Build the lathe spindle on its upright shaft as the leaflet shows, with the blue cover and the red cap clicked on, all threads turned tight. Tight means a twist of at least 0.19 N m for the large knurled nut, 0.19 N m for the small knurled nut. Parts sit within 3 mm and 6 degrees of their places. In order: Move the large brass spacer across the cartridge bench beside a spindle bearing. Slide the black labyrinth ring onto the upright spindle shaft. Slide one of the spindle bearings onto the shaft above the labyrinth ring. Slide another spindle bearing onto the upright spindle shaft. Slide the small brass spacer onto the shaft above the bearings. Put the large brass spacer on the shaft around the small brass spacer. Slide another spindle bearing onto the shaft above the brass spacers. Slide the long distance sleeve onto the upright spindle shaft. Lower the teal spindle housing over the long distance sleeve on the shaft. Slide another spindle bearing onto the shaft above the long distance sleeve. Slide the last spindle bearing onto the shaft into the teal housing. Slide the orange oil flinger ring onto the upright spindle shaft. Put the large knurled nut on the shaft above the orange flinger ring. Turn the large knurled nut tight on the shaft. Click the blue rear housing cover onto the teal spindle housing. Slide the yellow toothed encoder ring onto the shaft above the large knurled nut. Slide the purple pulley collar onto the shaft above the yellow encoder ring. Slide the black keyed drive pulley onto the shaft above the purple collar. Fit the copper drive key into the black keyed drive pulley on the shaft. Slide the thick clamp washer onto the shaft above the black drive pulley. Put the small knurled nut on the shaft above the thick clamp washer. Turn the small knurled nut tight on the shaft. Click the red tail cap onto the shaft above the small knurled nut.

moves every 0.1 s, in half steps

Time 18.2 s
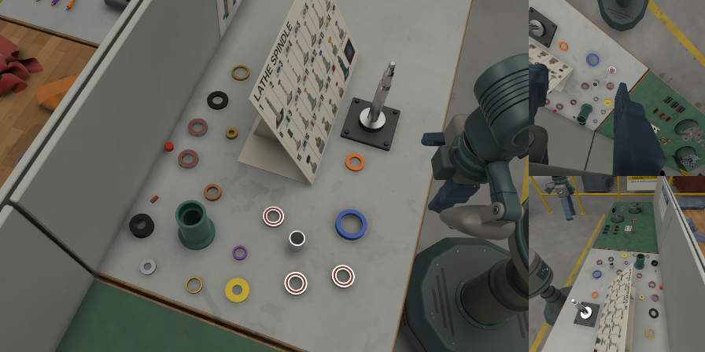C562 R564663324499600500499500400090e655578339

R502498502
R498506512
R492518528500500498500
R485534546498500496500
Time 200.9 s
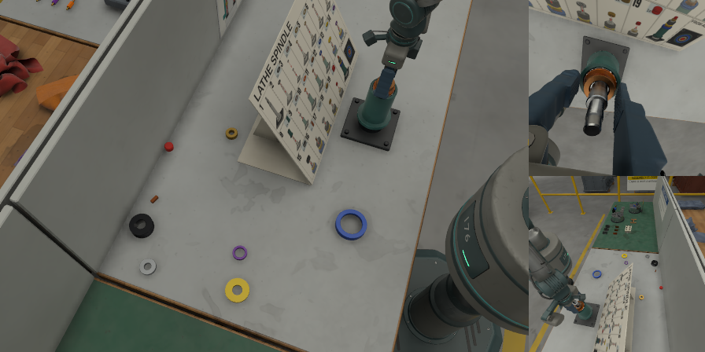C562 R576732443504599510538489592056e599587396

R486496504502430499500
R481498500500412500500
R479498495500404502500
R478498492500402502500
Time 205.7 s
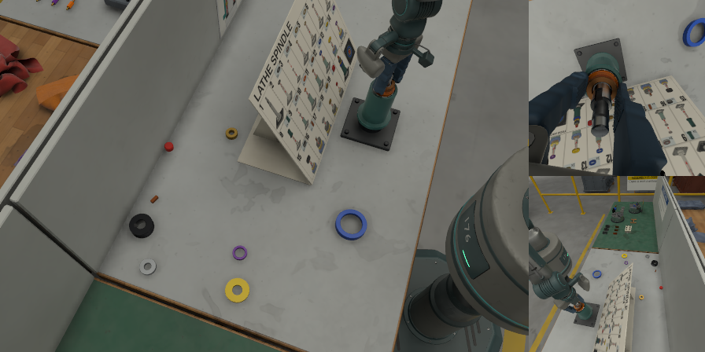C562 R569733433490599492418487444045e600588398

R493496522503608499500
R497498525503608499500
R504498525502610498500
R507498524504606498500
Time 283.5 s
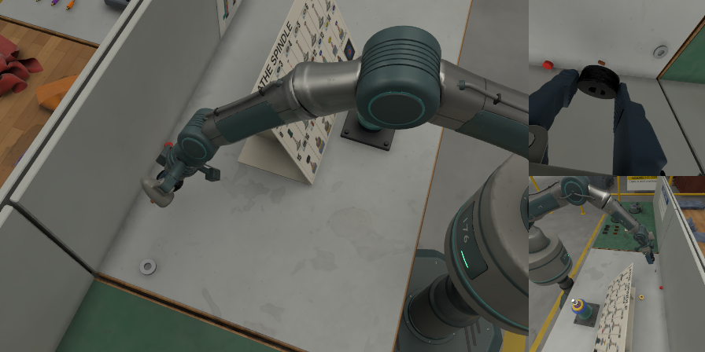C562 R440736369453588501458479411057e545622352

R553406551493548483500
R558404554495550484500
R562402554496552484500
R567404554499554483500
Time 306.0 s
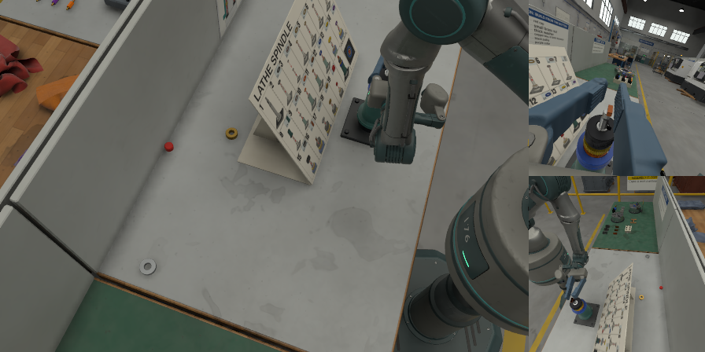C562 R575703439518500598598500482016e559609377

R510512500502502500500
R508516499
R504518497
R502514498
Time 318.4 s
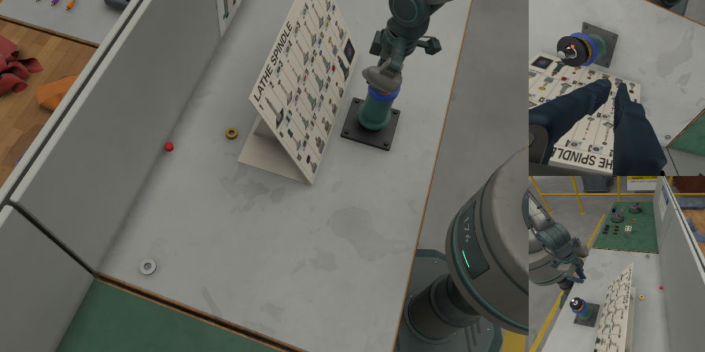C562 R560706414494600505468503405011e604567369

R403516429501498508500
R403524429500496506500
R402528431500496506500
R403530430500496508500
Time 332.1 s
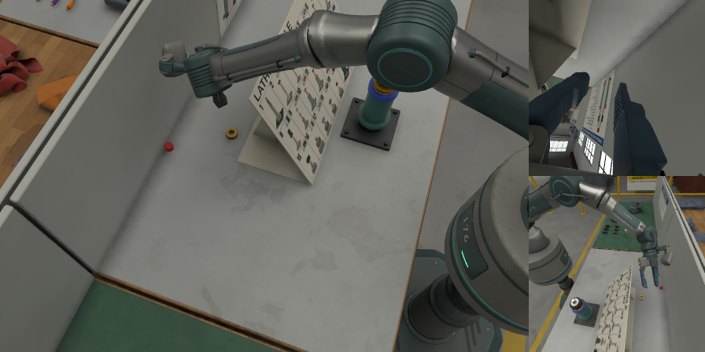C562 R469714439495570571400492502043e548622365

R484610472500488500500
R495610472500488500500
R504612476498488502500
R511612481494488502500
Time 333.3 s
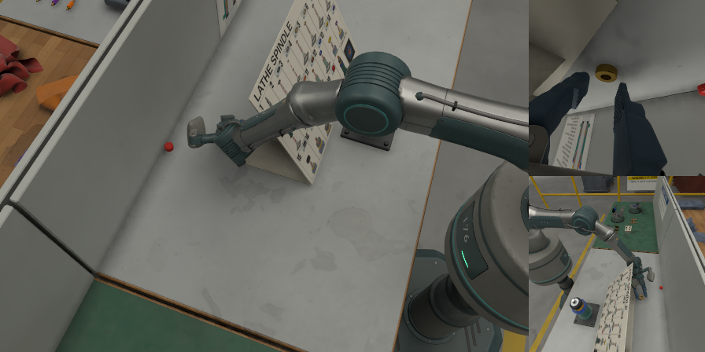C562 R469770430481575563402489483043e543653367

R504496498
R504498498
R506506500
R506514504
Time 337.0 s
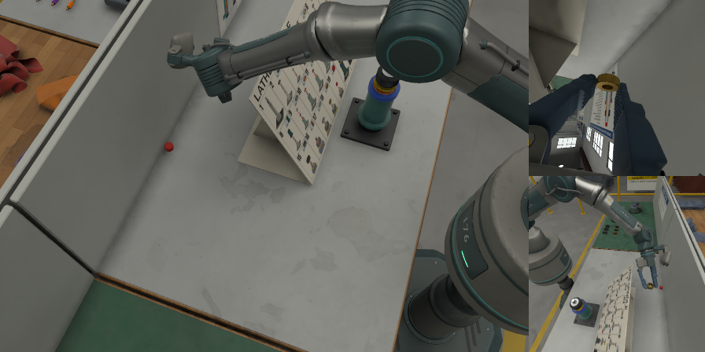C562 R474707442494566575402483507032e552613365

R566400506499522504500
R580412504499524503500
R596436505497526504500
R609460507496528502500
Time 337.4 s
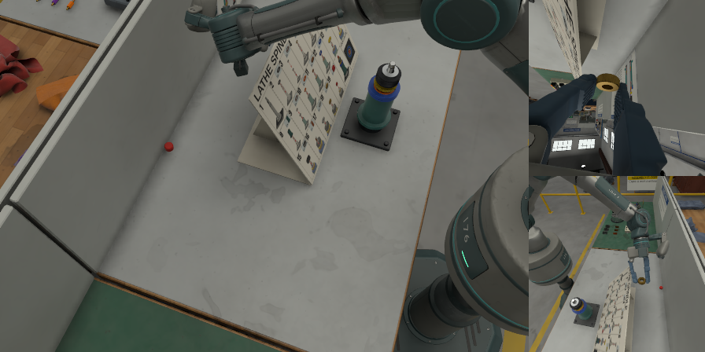C562 R490689443504567574405480524032e562596364

R617484510494528499500
R619500508493528497500
R621512505493526498500
R621518500493526498500
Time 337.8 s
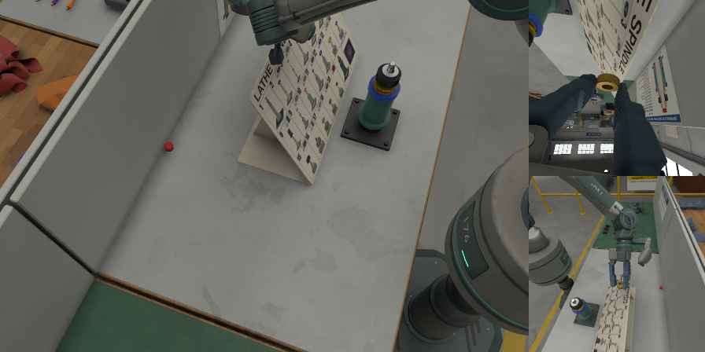C562 R516688445518570569411482543032e572587366

R621522497493526498500
R619524494494526497500
R619524493494524497500
R619524491494524497500
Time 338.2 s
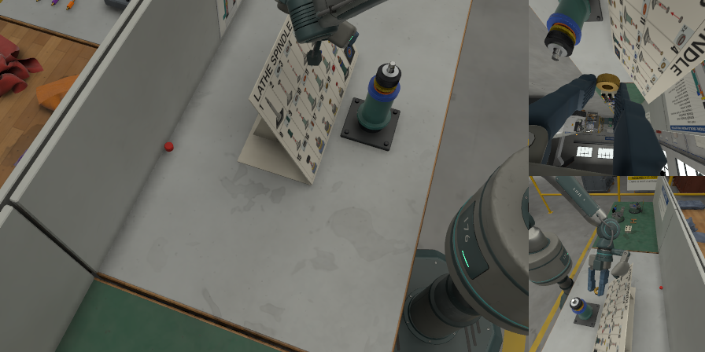C562 R541694445531573561421485559032e579582369

R618526491494526497500
R614528489496526499500
R601530488497522498500
R584532489497518498500
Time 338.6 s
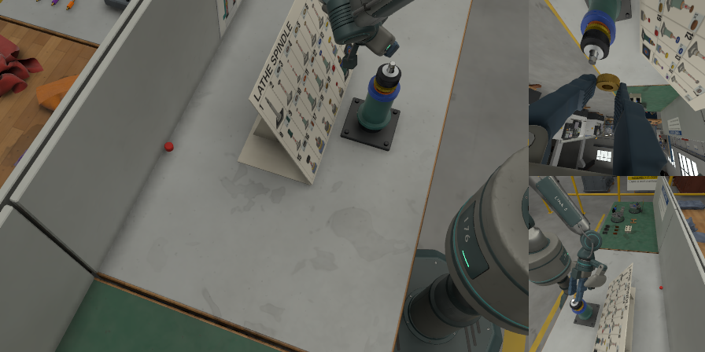C562 R563699443541574553431487571032e585579373

R557536490497512498500
R532534495498506499500
R515520495
R505506496500502500500
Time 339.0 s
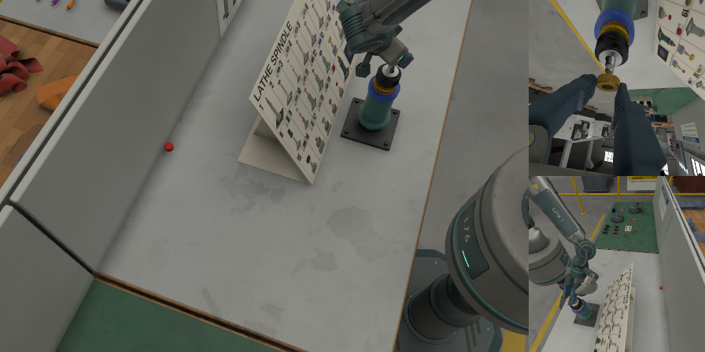C562 R573707442546575548436489576032e585581377

hold
hold
R501504498
R501510498
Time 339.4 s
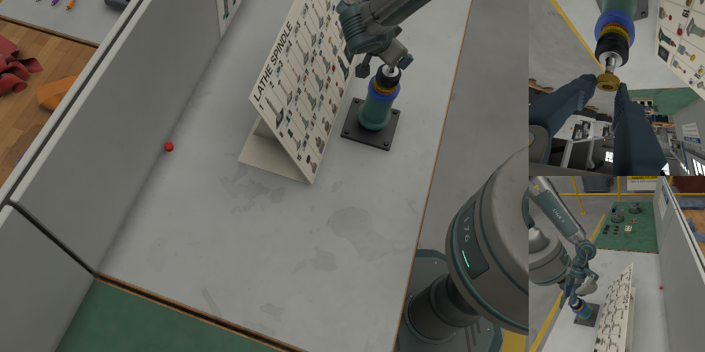C562 R573708442546575548437489577032e584582377

R501516498
R502516497
R502514497
R502510497
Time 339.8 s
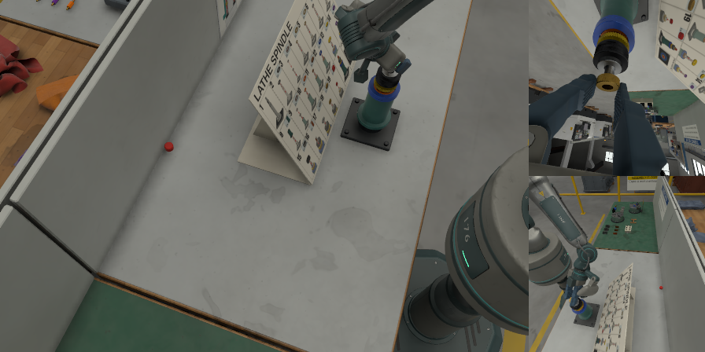C562 R573712442546575548437489577032e582584379

hold
hold
hold
hold
R501498498
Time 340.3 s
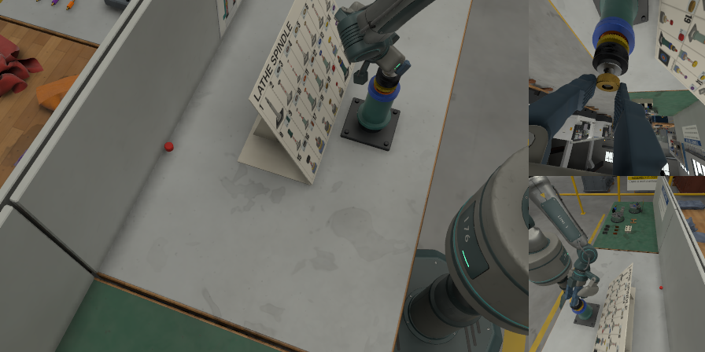C562 R573713442546575548437489577032e582585379

R501502498
R501506498
R502508497
R502510497
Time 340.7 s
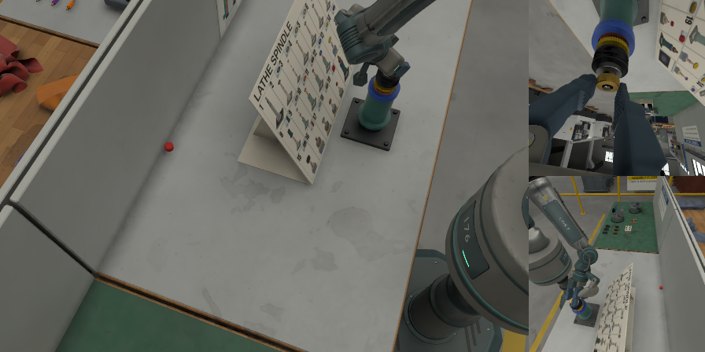C562 R573715442546575548437489577033e581586380

R502510497
R501508498
R501496498
hold
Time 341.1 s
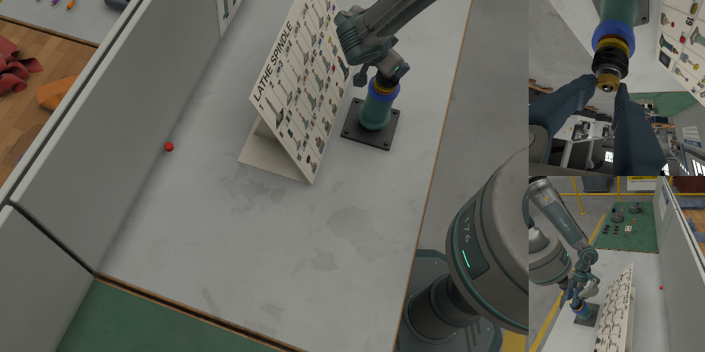C562 R573715442546575548437490577032e581587380

hold
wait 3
R501498498502500501511
hold
hold
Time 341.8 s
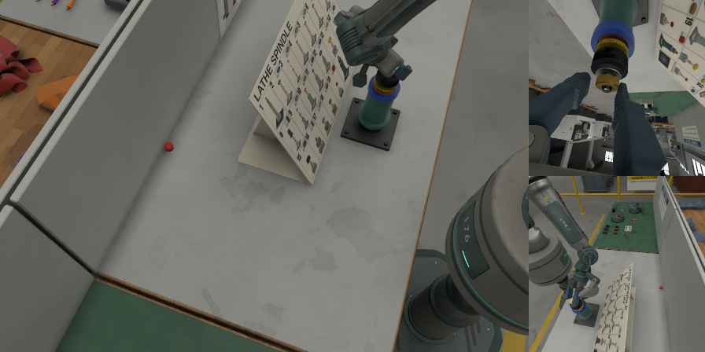C562 R573715442546575548437489577043e581586380

R502496497
R498494499
R493492503501500503500
R495496504492498514500
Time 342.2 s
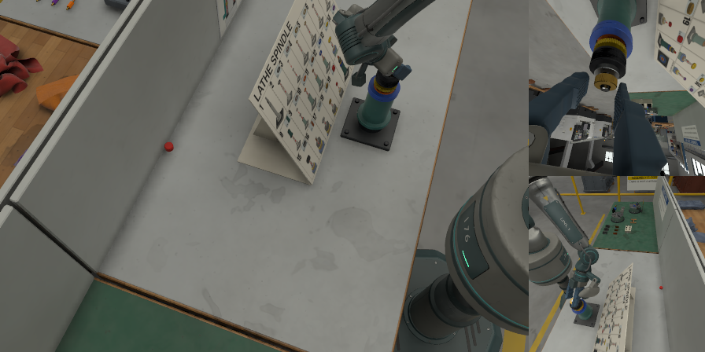C562 R572715442545575549437488577043e581586380

R502502501476496532500
R508504498463494545500
R505504496460492548500
R496504495464492546500
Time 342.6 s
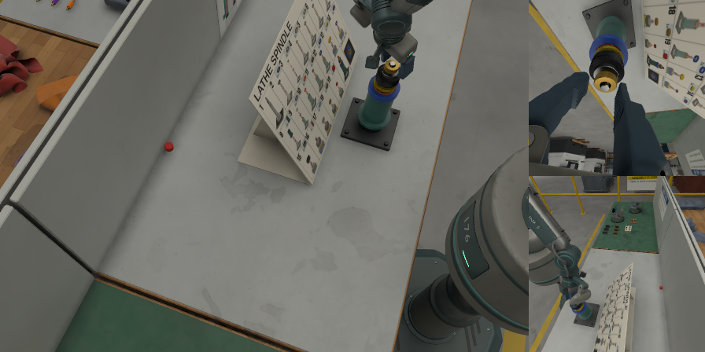C562 R572716442520593530437488577043e595578382

R489504492468494541500
R488504489471496536500
R488502489477478528500
R488498486487444513500
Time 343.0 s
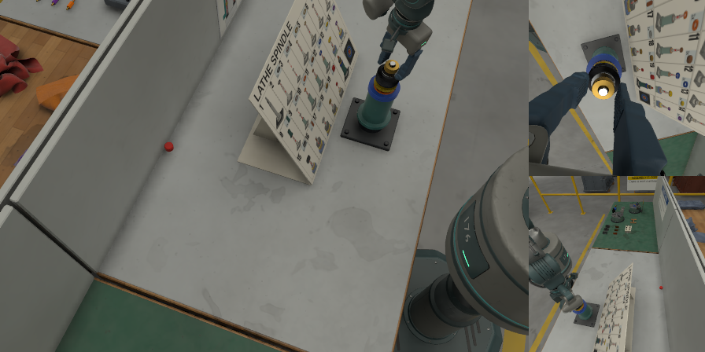C562 R570717441493599510433488574043e604577387

R490496481496416505500
R491498478499402501500
R496498479498394501500
R502498478498388501500
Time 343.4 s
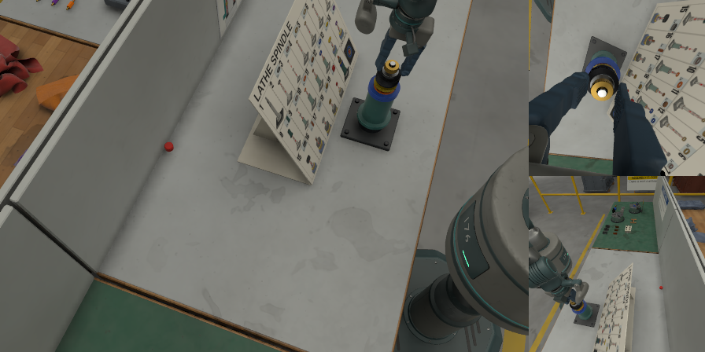C562 R567717437488599501402488514043e605577388

R506498477500386500500
R509498476500386502500
R512496478498388501500
R518496482500388500500
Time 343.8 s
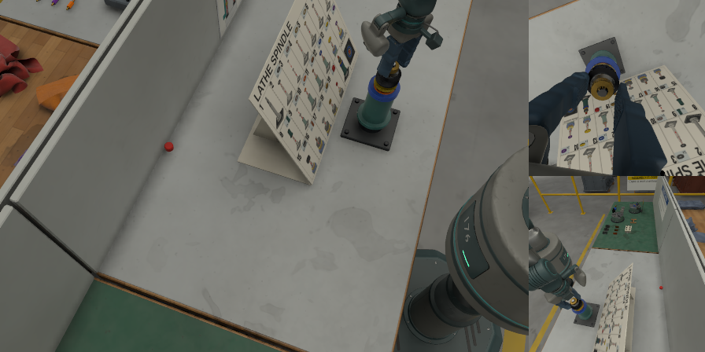C562 R569717433491599491425487435043e605578389

R520498485500388500500
R521498488498388501500
R523498493498388501500
R525498500500388500500
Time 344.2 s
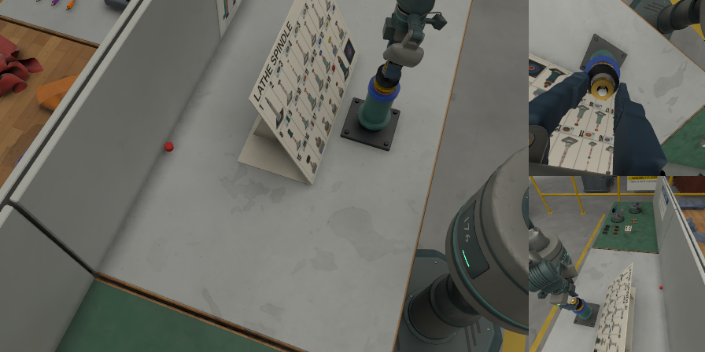C562 R573717431500599487499487401043e604579390

R524498503500388500500
R521496508500388500500
R519496512500388500500
R516498516500388500500
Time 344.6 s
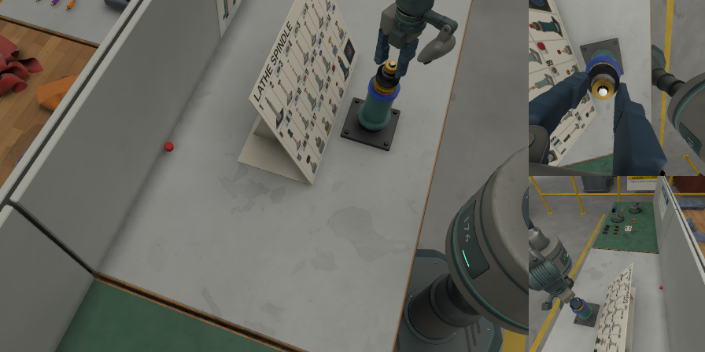C562 R577717433509599491574487434043e603579389

R512498516500392500500
R507498515500404500500
R501496510502430499500
R497496505502466500500
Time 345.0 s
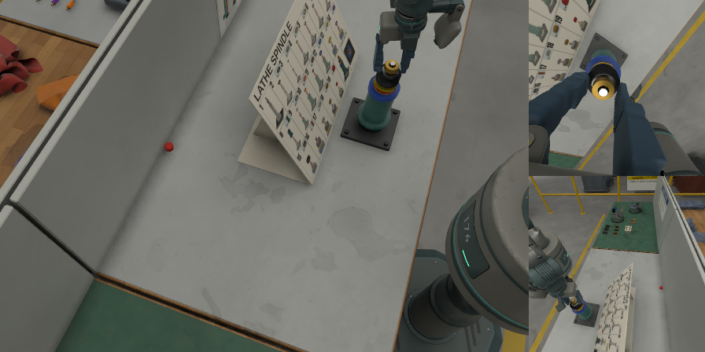C562 R579717436513599499599487493043e602579388

R496498500500492500481
R498498498500500500500
hold
hold
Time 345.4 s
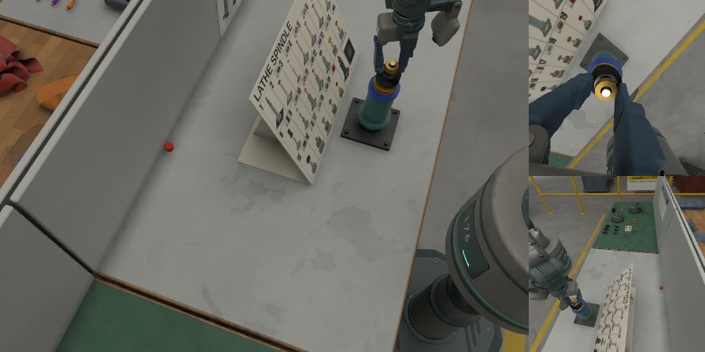C562 R578717437513599500599487501033e602579388

hold
hold
R504498494500516502500
R502498490500548502500
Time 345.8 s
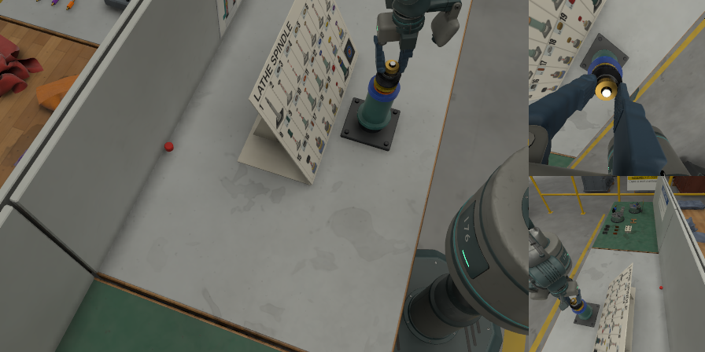C562 R578717437513599500599487497032e602579388

R501498486500578500500
R499498482500598500500
R496498482502606499500
R492498484502610499500
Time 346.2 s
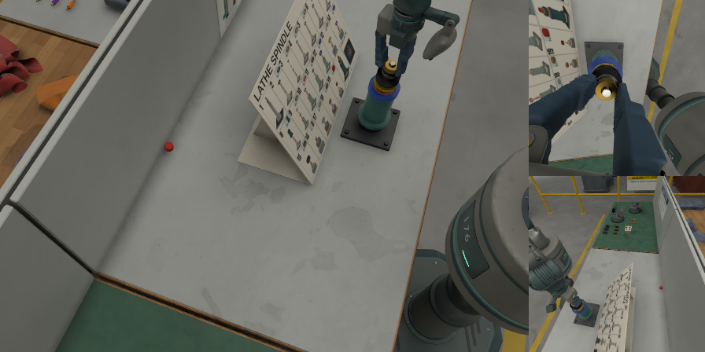C562 R577717434510599492575488435032e602579389

R489498485500610500500
R486498488500610500500
R486498492500610500500
R485498495500608500500
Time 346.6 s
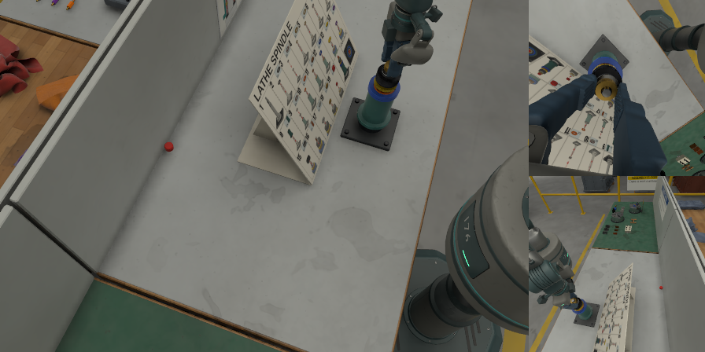C562 R573717432501599488502488401032e604579390

R486498498500608500500
R486498503500610500500
R487498506500610500500
R490498507500610500500
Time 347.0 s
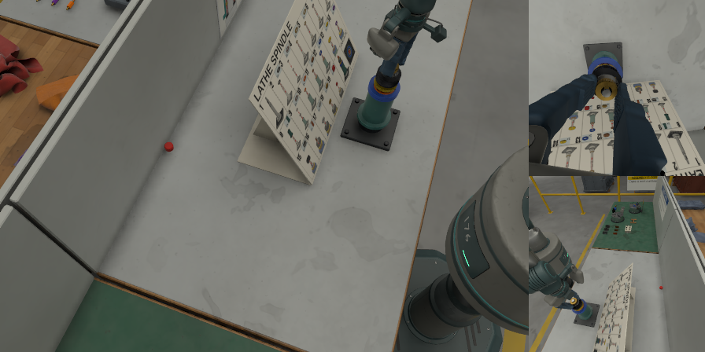C562 R570717433492599490436487424032e605579390

R493498510503610500500
R496498511503610499500
R498498512500610500500
R503498512500610500500
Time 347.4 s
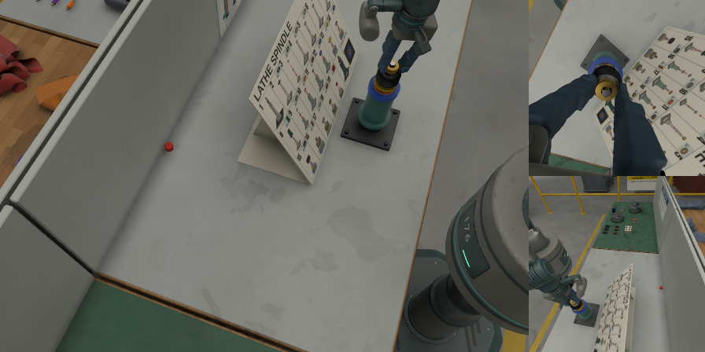C562 R569717437487599500401487506032e606577389

R505498512502608500500
R507498510502606499500
R510498510500604500500
R514498507500602500500
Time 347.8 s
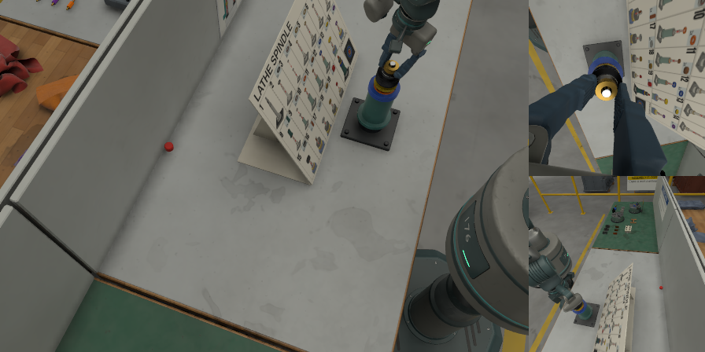C562 R571717440491599509436487576032e605577387

R515498504501602498500
R515498501501602498500
R517498499500602500500
R516498498500596500500
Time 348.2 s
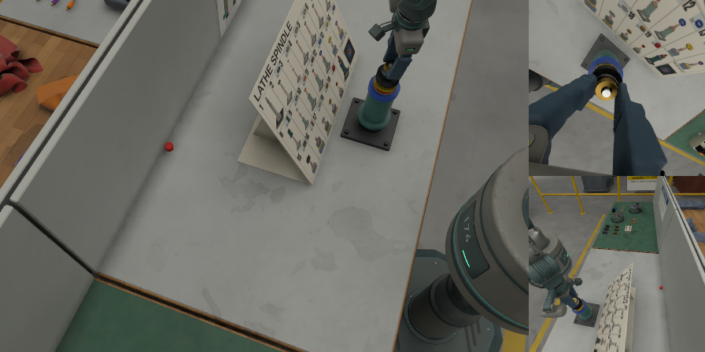C562 R573717441499599512497488599032e604577387

R514498495502580500500
R509498495502548499500
hold
hold
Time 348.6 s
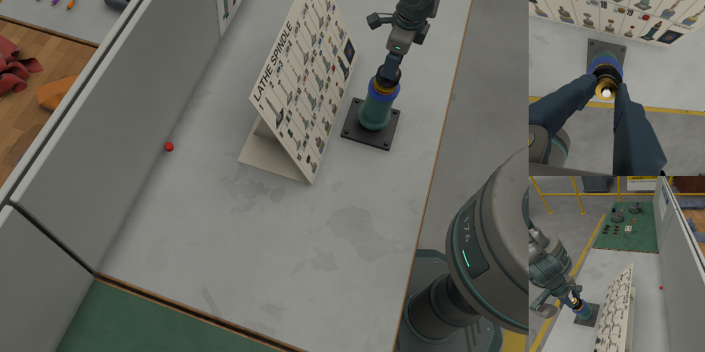C562 R575717441505599511543488589032e603577387

hold
R502498499500500500512
hold
hold
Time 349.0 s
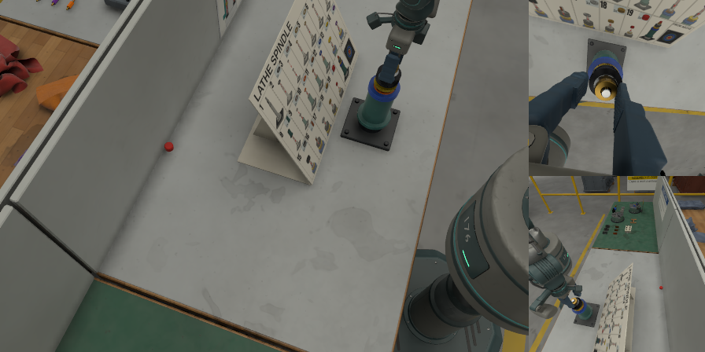C562 R575717441505599511544488589044e603577387

hold
R504496500
R506496503
R501496506500482500500
R493498504500448500500
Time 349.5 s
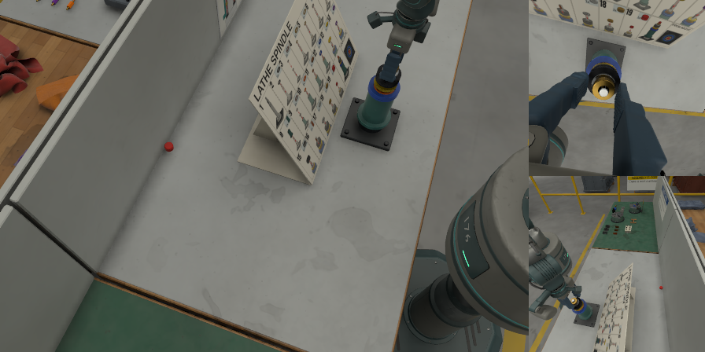C562 R575717442504599511539488591044e603578387

R487498499500420500500
R483496499500406500500
R481496496500398502500
R482498491500396502500
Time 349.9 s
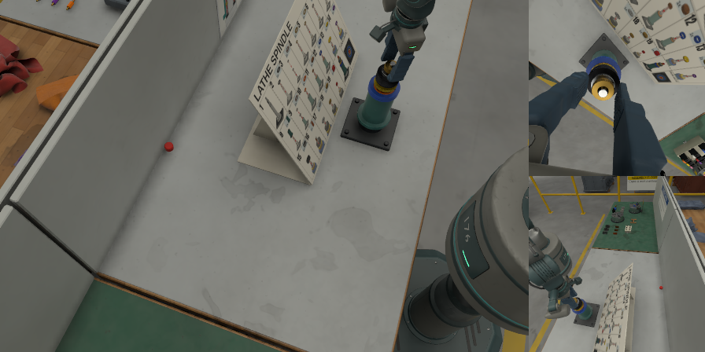C562 R572717442497599512473488596044e604577387

R485498488500396502500
R487498485499394502500
R490498483499394502500
R493496480500392500500
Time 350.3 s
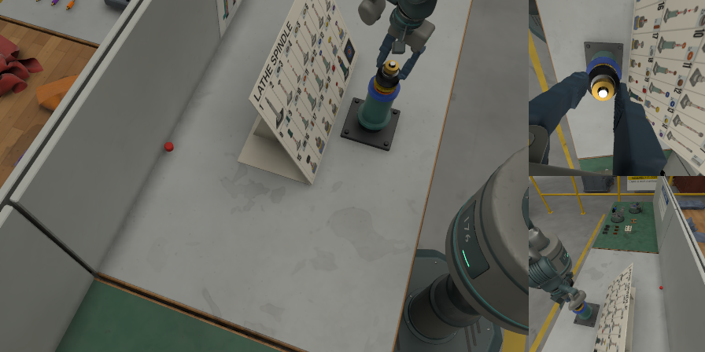C562 R568717439489599506413488548044e605577388

R496496477500390500500
R501498477499390503500
R507498477498390502500
R512496477498390502500
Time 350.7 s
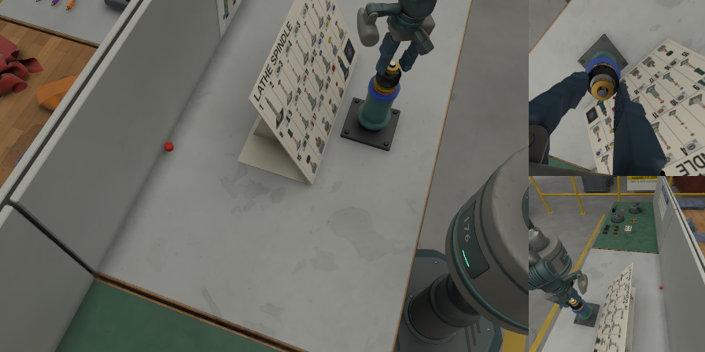C562 R568717435488599497403487479044e605578389

R513496479500390500500
R516498484500390500500
R519498487500390500500
R523498490498392501500
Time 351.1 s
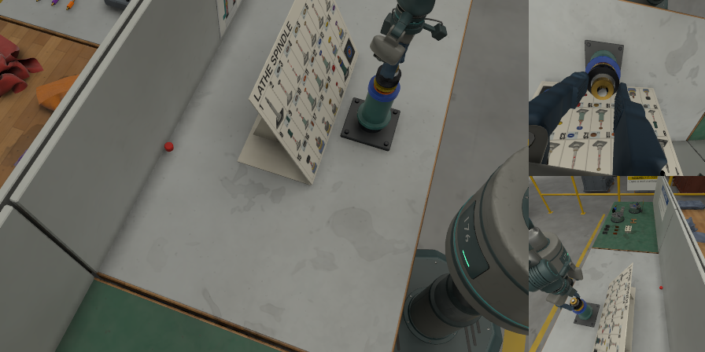C562 R571717432495599489460488409044e604579390

R523498493498392501500
R524498498500390500500
R522498503500390500500
R521496508500392500500
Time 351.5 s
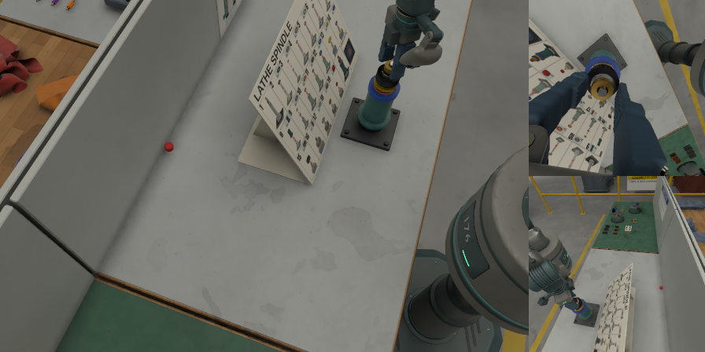C562 R576717431505599488540487409044e603579390

R519496512500392500500
R516496513500390500500
R511498514500394500500
R507498515500404500500
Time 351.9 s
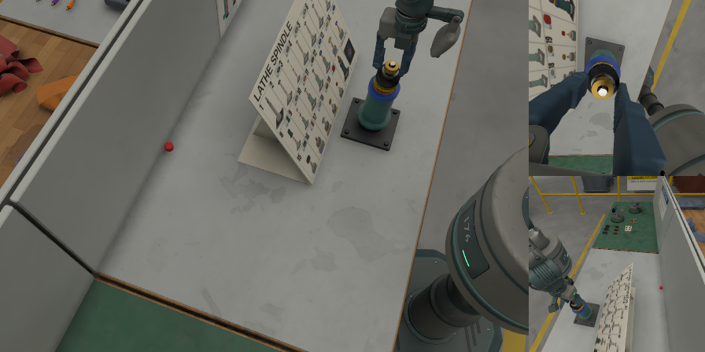C562 R579717435512599495593487467044e602579389

R503498514502424499500
R499498506502460500500
R496498500500488500481
hold
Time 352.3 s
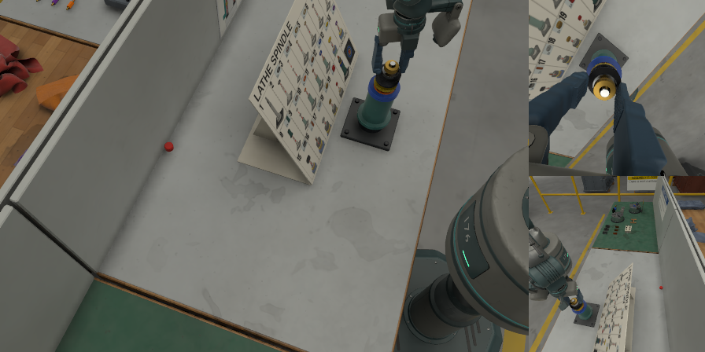C562 R578717437513599500599487502044e602579388

R500496498
hold
hold
hold
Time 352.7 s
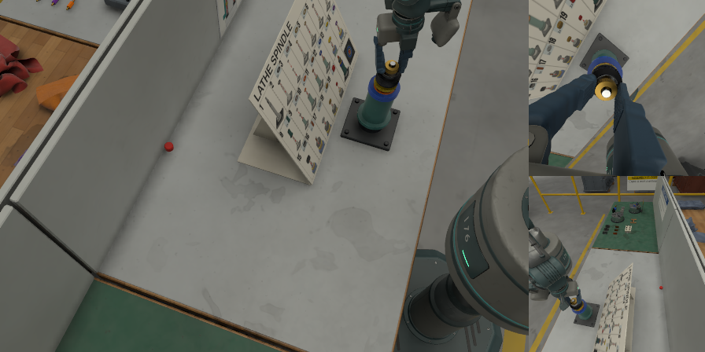C562 R578717437513599500599487502033e602579388

R502496496502512502492
R502496490502542500500
R501496486500572500500
R497496482500594500500
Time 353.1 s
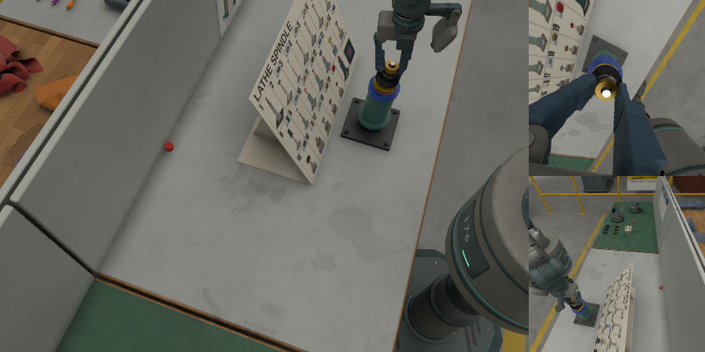C562 R578717435512599497595487472033e602579389

R495496483500606500500
R491496484500610500500
R490496485500608500500
R489496489500608500500
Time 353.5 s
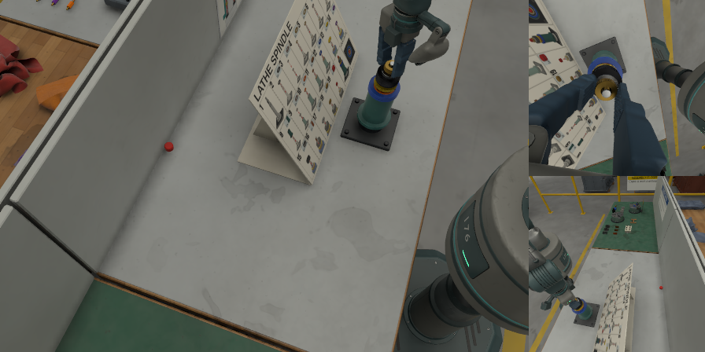C562 R576718433507599490554487417033e603580390

R486496491500610500500
R485496494500610500500
R486496497500610500500
R486496502502610500500
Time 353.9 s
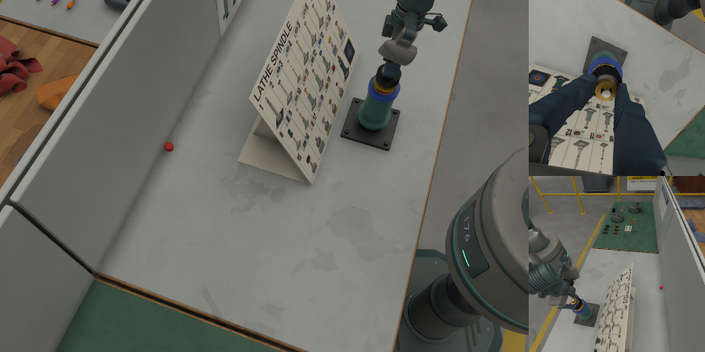C562 R572718433496599488466487407033e604579390

R487496505502608499500
R490496507500608500500
R493496510500610500500
R495496511500610500500
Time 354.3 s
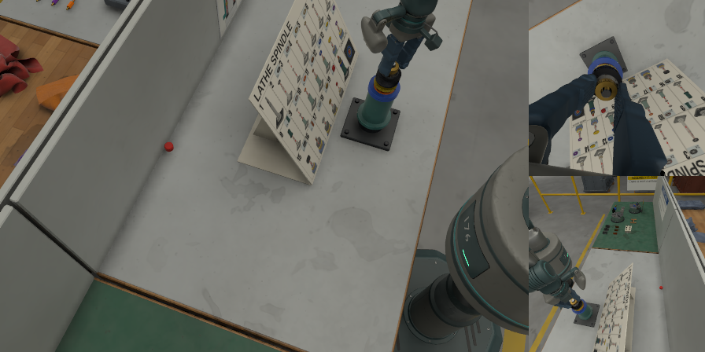C562 R569718435489599493413487453032e605578390

R498496512502610501500
R502496512502610498500
R505496512500608500500
R507496511500604500500
